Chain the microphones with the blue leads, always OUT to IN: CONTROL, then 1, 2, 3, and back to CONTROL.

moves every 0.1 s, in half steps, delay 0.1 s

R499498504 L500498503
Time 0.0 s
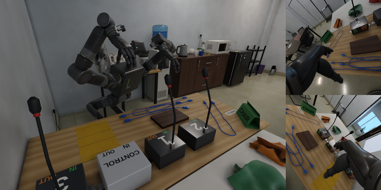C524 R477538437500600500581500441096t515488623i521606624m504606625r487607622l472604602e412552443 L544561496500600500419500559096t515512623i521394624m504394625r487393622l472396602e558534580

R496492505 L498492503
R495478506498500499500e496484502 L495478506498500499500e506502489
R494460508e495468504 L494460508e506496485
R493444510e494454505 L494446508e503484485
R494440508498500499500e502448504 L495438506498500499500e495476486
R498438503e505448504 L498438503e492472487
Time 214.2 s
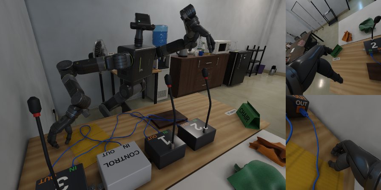C524 R403623386491599490429486431027t516527624i521569625m504569625r487569621l472571609e382553470 L582524466501600500419500559096t515512623i521394624m504394625r487393622l472396602e591516543

R521500536t499493501
R520502531
R517498528
R503482514t498494501
R489458496
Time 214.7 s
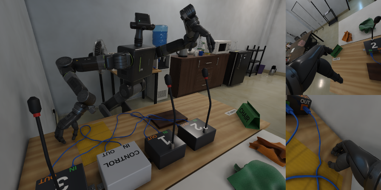C524 R407623392491599490429486431029t516525624i521569625m504569625r487569621l472571609e381549471 L582524466500600500419500559096t515512623i521394624m504394625r487393622l472396602e591516543

R482426480t499500500e498482512
R483402472t500504499e495478513
R489398472e497480507
R494406476t501503500e501484498
R500430483e502490494
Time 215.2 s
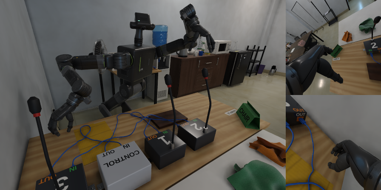C524 R403605388491599490429487431030t514524624i521569625m504569625r487569621l472571609e381544474 L582524466501600500419500559096t515512623i521394624m504394625r487393622l472396602e591516543

R502448488e502494494
R502472494
hold
hold
hold
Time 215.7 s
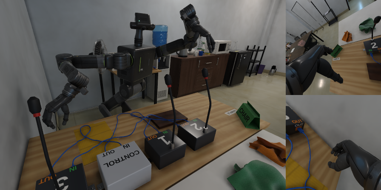C524 R403596386491599490429487431029t515525625i521569625m504569625r487569621l472571609e381543473 L582524466500600500419500559096t515512623i521394624m504394625r487393622l472396602e591516543

hold
hold
hold
R502498501
hold
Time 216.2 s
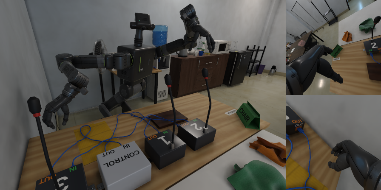C524 R403596386491599490429486431029t515525625i521569625m504569625r487569621l472571609e381543473 L582524466500600500419500559096t515512623i521394624m504394625r487393622l472396602e591516543

hold
hold
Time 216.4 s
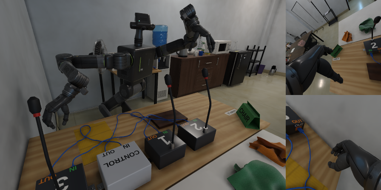C524 R403596386491599490429486431029t515525625i521569625m504569625r487569621l472571609e381543473 L582524466500600500419500559096t515512623i521394624m504394625r487393622l472396602e591516543

R502498501
done
